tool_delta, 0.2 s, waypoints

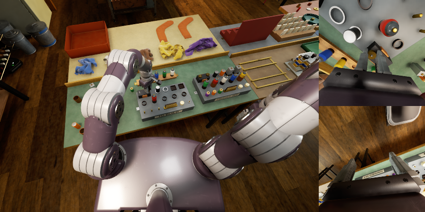R 453 624 256, 1 100 1, -100 1 0, 94. L -77 753 525, 0 100 0, -63 0 -78, 24. Base. Head 0 62. Camera 862, 0 88 47, 100 0 0

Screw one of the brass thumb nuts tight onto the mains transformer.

R500500500500500500500 L500500500500500550476 B500500500 E500500
